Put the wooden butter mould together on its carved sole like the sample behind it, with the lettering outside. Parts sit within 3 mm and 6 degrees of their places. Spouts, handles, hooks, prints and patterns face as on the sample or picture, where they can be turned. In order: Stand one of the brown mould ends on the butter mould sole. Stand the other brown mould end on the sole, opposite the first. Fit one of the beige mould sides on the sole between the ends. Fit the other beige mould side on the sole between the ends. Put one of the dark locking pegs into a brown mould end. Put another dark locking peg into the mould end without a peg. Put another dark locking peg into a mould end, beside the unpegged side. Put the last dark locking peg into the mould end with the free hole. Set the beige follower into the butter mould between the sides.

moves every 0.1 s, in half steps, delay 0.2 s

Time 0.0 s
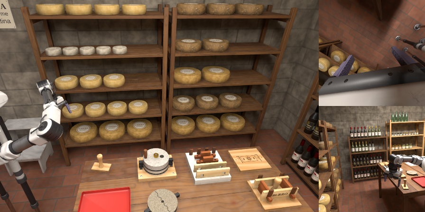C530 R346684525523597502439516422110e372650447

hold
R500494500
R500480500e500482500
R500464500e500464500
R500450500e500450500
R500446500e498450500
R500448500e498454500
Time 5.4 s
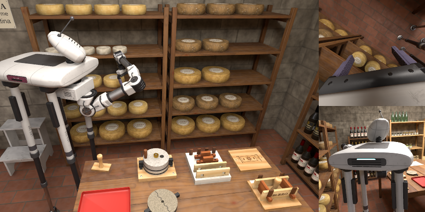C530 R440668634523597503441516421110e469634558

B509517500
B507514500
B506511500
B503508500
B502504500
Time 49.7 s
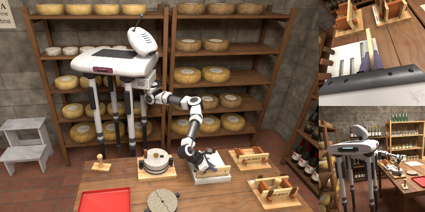C530 R581713451577562510512501401011e560657530

R563448557
R581478575
R585494580
R587500581
R587498578
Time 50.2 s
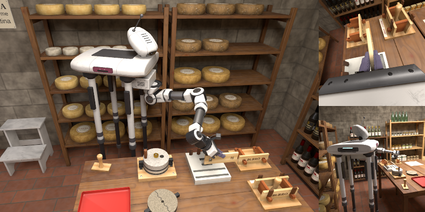C530 R596702464577563510513501401011e568649546

R587498578
R585500580
R587500581
R587498581
R588498580
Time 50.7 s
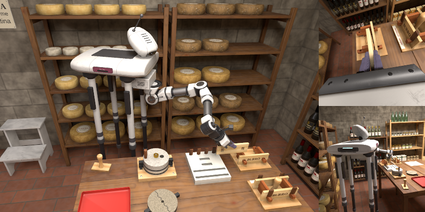C530 R618702484577563510513501401011e575646567

R587498578
R587500578
R583506577
R565534563
R544562541
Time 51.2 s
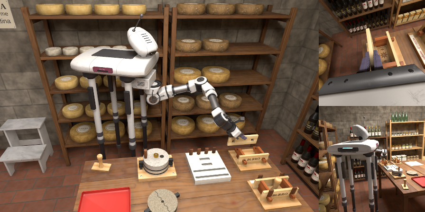C530 R637702502577563510513501401011e577646582

R521584518e510536505
R508584506
R500566500
R497544500
R497522500
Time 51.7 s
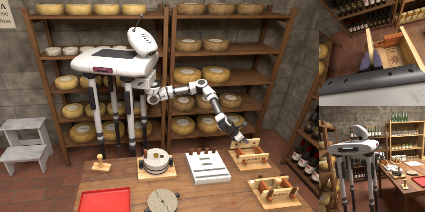C530 R645718509577563510513501401011e579653588

hold
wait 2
R500500497
R502500493
R502500490
R502500487
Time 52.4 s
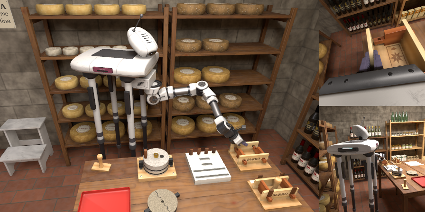C530 R645722509577563510512501401011e580657587

R502500485
R501500480
R502498475
R503498473
R503498473
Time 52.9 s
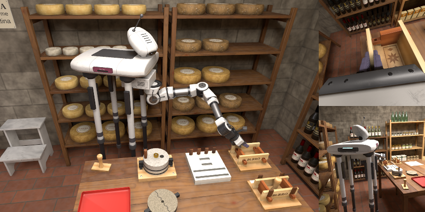C530 R646723505577563510513501401011e580658583

R503500476
R503500482
R501500486
R502498493
hold
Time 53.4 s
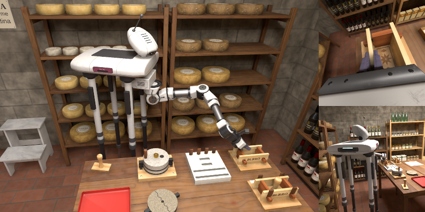C530 R646723500577563510512501401011e580659578

hold
hold
R500500500500500500512
hold
hold
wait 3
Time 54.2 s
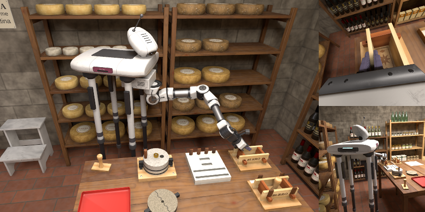C530 R647722499577563510513501401014e580660577

R500488500
R500464500
R486440499
R462428499
R431438500500500497500
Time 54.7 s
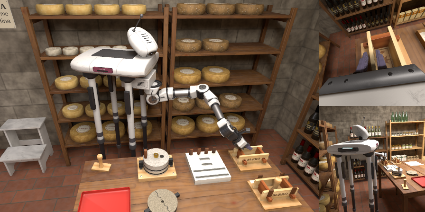C530 R647718499577563510513501401023e580658578

R405464498500500494500
R388488497e493470501
R383498496500498497500e492474491
R381496498502498496500e492480485
R381498498500498494500e494490478
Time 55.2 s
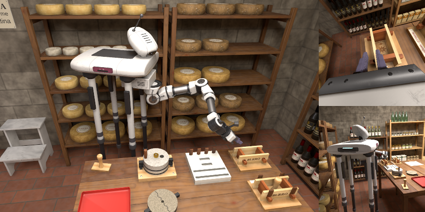C530 R626708498579561510512501401023e578649580

R385502496e495492473
R388510497500500497500
R410530497500500497500
R445560498
R477572498
